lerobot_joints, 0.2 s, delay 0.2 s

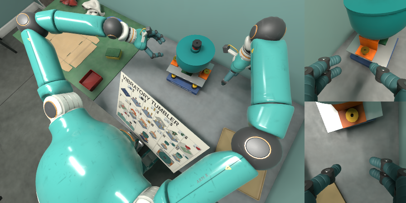R joints 137 46 -95 53 -66 96 -144, 645 -147 183, -1 0 -100, 100 -2 -1, 50, tips 0 -34 146, 12 33 147, -12 33 147. L joints 151 94 -115 122 -90 33 -82, 570 180 190, 60 -46 -65, -74 -64 -22, 50, tips 0 34 146, 12 -33 147, -12 -33 147. Torso joints 353. Base. Camera 248 -154 728, 17 30 -94, 69 -71 -10
{"right_j1.pos": 137.4, "right_j2.pos": 46.2, "right_j3.pos": -94.5, "right_j4.pos": 52.8, "right_j5.pos": -66.5, "right_j6.pos": 96.0, "right_j7.pos": -144.1, "right_grip.pos": 40, "right_thumb_x.pos": 0.0, "right_thumb_y.pos": -34.1, "right_thumb_z.pos": 145.6, "right_index_x.pos": 11.5, "right_index_y.pos": 33.0, "right_index_z.pos": 146.5, "right_middle_x.pos": -11.5, "right_middle_y.pos": 33.3, "right_middle_z.pos": 147.1, "left_j1.pos": 151.3, "left_j2.pos": 94.0, "left_j3.pos": -115.4, "left_j4.pos": 122.1, "left_j5.pos": -90.0, "left_j6.pos": 33.3, "left_j7.pos": -81.6, "left_grip.pos": 39, "left_thumb_x.pos": 0.0, "left_thumb_y.pos": 34.0, "left_thumb_z.pos": 145.6, "left_index_x.pos": 11.5, "left_index_y.pos": -33.2, "left_index_z.pos": 146.7, "left_middle_x.pos": -11.5, "left_middle_y.pos": -32.6, "left_middle_z.pos": 146.9, "t1.pos": 353.1, "forward.pos": 0.0, "left.pos": 0.0, "turn_left.pos": 0.0}

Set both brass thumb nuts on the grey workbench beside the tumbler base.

{"right_j1.pos": 137.4, "right_j2.pos": 46.5, "right_j3.pos": -94.5, "right_j4.pos": 53.0, "right_j5.pos": -66.5, "right_j6.pos": 96.0, "right_j7.pos": -144.1, "right_grip.pos": 40, "right_thumb_x.pos": 0.0, "right_thumb_y.pos": -34.2, "right_thumb_z.pos": 145.6, "right_index_x.pos": 11.5, "right_index_y.pos": 32.9, "right_index_z.pos": 146.4, "right_middle_x.pos": -11.5, "right_middle_y.pos": 33.4, "right_middle_z.pos": 147.0, "left_j1.pos": 151.4, "left_j2.pos": 93.8, "left_j3.pos": -115.3, "left_j4.pos": 122.2, "left_j5.pos": -90.3, "left_j6.pos": 33.4, "left_j7.pos": -81.1, "left_grip.pos": 40, "left_thumb_x.pos": 0.0, "left_thumb_y.pos": 33.8, "left_thumb_z.pos": 145.5, "left_index_x.pos": 11.5, "left_index_y.pos": -33.3, "left_index_z.pos": 146.7, "left_middle_x.pos": -11.5, "left_middle_y.pos": -32.7, "left_middle_z.pos": 146.8, "t1.pos": 353.1, "forward.pos": 7.9, "left.pos": 33.4, "turn_left.pos": -2.2}
